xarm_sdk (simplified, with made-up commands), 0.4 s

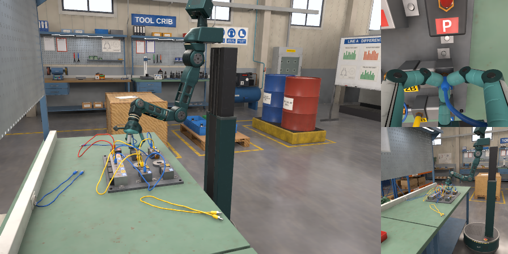R 460 119 907, -1 0 -100, -56 -83 1, 8, tips 0 -11 135, 12 7 135, -11 6 135. Base. Camera 683 1664 1414, -33 -91 -24, -94 33 2
arm.set_servo_cartesian([460.1, 119.5, 906.5, 179.7, 0.4, -34.1])
arm.set_gripper_position(46)
arm.move_thumb(0.0, -11.3, 134.7)
arm.move_index(11.6, 6.7, 134.8)
arm.move_middle(-10.7, 6.2, 134.6)
base.move(0.0, 0.0, 0.0)

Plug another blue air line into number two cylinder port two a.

arm.set_servo_cartesian([457.9, 117.6, 897.0, 179.5, 0.7, -34.1])
arm.set_gripper_position(30)
arm.move_thumb(0.0, 5.8, 121.2)
arm.move_index(-12.6, -6.4, 112.5)
arm.move_middle(12.5, -6.9, 113.2)
